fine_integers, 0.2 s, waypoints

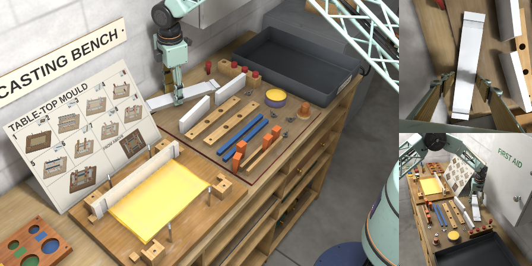R 941 137 46, 0 0 -100, -93 37 0, 73. Camera 85 977 996, 47 -54 -70, -76 -65 0
94121,13726,4593,17578,-26033,14,7265

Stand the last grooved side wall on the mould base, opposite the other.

94122,13731,4575,17585,-26044,24,5273
